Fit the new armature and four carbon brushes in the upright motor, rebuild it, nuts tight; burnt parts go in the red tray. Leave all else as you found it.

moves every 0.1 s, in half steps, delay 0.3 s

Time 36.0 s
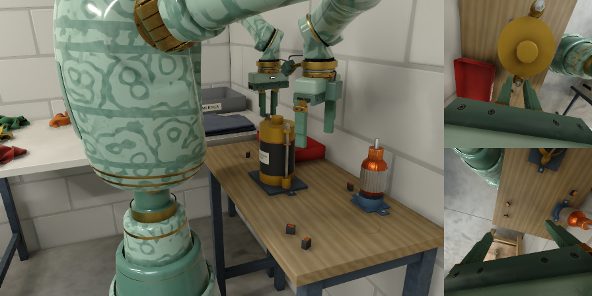C520 R546559425500600500566500575110e538481357 L532567505500600500402500479023e503482565

L500498500498618498500
L498498500498620498500
L498500500500618498500
L498500500500618500500
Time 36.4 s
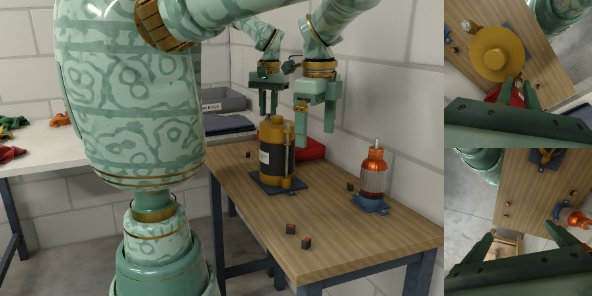C520 R546559425500600500566500575110e538481357 L532567505500600500423500564023e502490567

L500500500500620500500
L500500500498618500500e496526502
L500500500498602500500
L498498500498580498477
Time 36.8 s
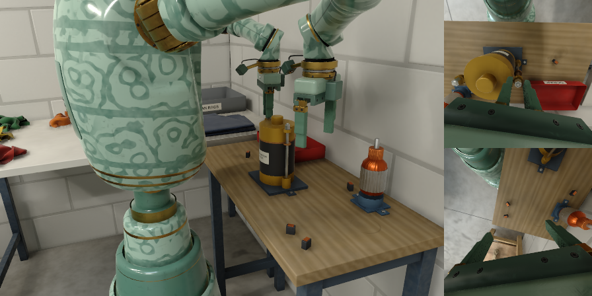C520 R546559425500600500566500575110e538481357 L532567505500600500502500600023e501496569

L498500500500544498500
L500500498500504500500
L500500498500464500500
L500500500500432500500
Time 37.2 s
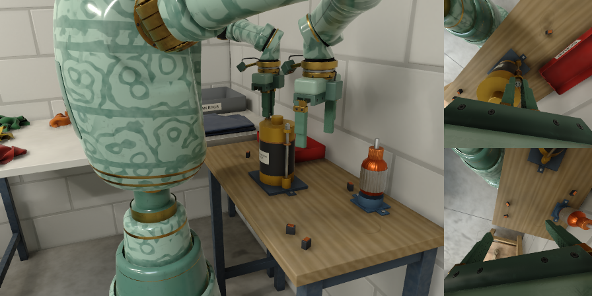C520 R546559425500600500566500575110e538481357 L532567506500600500565500576012e500502570

L500500500500406500500
L500500500502390500500
L500500500502384502500
L500500500502382502500
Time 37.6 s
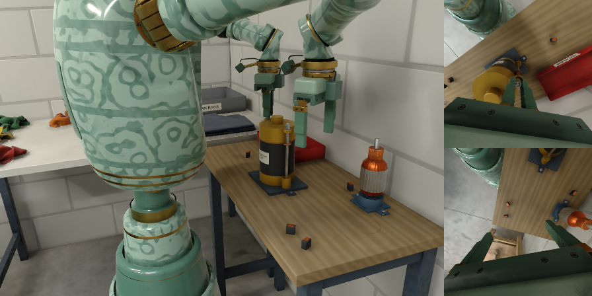C520 R546559425500600500566500575110e538481357 L532567505500600500536500593012e501500570

L500500500502382500500
L500500500502384500500
L500500500502384500500
L500500500502382500500
